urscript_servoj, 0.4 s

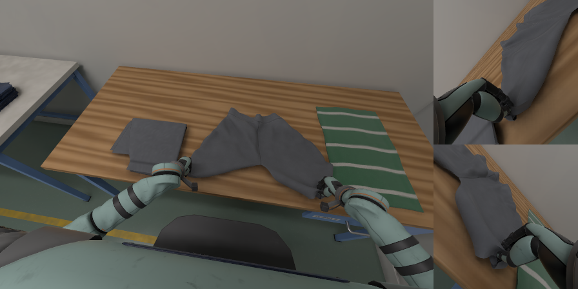R joints -13 46 -16 116 35 -61 51, 337 -336 839, 0 0 -100, 100 -2 0, 0, tips 14 35 103, 17 47 105, 3 47 105. L joints 1 31 -39 118 21 -84 73, 345 164 840, 0 0 -100, -100 1 0, 0, tips 9 -40 101, 17 -45 104, 2 -48 106. Torso joints 357. Base. Head 8 55. Camera 77 9 1475, 54 8 -84, 14 -99 0
servoj([-0.2238, 0.8063, -0.2782, 2.0201, 0.6040, -1.0624, 0.8819]) # right
rq_move(255) # right
set_thumb([0.014, 0.035, 0.103]) # right
set_index([0.017, 0.047, 0.105]) # right
set_middle([0.003, 0.047, 0.105]) # right
servoj([0.0244, 0.5366, -0.6748, 2.0613, 0.3614, -1.4737, 1.2739]) # left
rq_move(255) # left
set_thumb([0.009, -0.040, 0.101]) # left
set_index([0.017, -0.045, 0.104]) # left
set_middle([0.002, -0.048, 0.106]) # left
set_torso([0.357])
set_base([0.000, 0.000, 0.0000])
set_head([0.1405, 0.9615])

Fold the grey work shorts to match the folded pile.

servoj([-0.2189, 0.8024, -0.2816, 2.0125, 0.6018, -1.0604, 0.8798]) # right
set_thumb([0.016, 0.058, 0.091]) # right
set_index([0.016, 0.029, 0.097]) # right
set_middle([0.004, 0.039, 0.101]) # right
servoj([0.0271, 0.5352, -0.6758, 2.0537, 0.3593, -1.4683, 1.2727]) # left
set_thumb([0.016, -0.059, 0.091]) # left
set_index([0.016, -0.029, 0.097]) # left
set_middle([0.004, -0.038, 0.100]) # left
